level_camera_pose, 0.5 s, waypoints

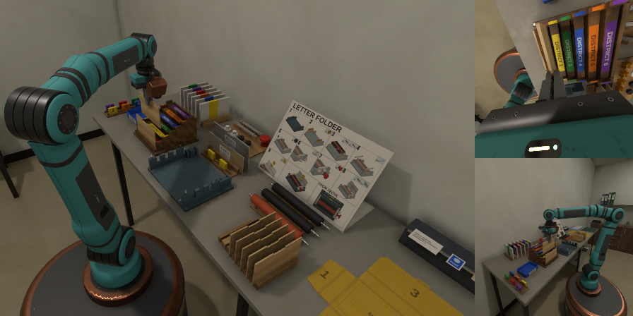R -321 607 1174, 0 100 -1, 77 0 63, 3. Camera 802, 4 59 80, 100 -6 0
R420652543500600499577500563003

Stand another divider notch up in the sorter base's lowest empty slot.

R420659543500600500578500563000
